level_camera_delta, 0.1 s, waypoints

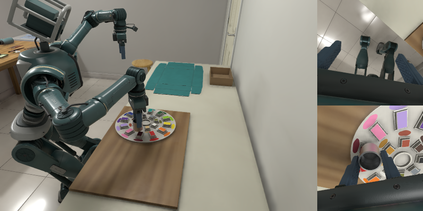R -86 517 791, 0 100 0, -33 0 94, 42. L -204 356 1249, 0 100 0, 24 0 -97, 110. Base. Camera 607, 0 48 87, 100 -1 0

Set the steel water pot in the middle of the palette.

R515504548501501500497 B500500500
